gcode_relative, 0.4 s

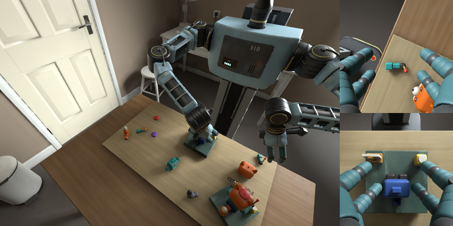R 371 -5 81, -47 1 -88, 1 100 1, 67, tips 19 -42 131, 19 41 131, -19 31 131, -19 -30 131. L 300 266 102, -14 33 -93, 92 38 0, 64, tips 19 40 131, 19 -40 131, -19 -40 131, -19 40 131. Base. Camera 814 119 650, -58 -41 -71, -58 81 1

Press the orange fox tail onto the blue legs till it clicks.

T1 G91 G1 X31.0 Y-53.1 Z26.2 A1.7 B-3.1 C5.3 S64.4
T1 M100 (thumb) 0.0 1.0 0.0
T1 M100 (index) 0.0 -1.0 0.0
T1 M100 (middle) 0.0 6.1 0.0
T1 M100 (ring) 0.0 -8.6 0.0
T2 G91 G1 X0.0 Y0.0 Z0.0 A0.0 B0.0 C0.0 S64.5
